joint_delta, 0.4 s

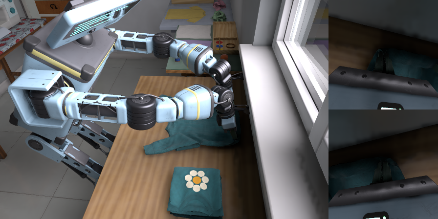R joints 120 8 -100 45 83 -66 40, 744 -111 39, 34 0 -94, 0 -100 0, 4. L joints 120 1 -99 37 -97 67 -141, 747 70 45, 35 0 -94, -1 -100 0, 4. Torso joints 323. Base. Camera 605 -885 798, -15 76 -63, 99 14 -6

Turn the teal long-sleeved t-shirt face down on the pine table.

R500500501499500499499536 L500501500501500500500537 B500500500
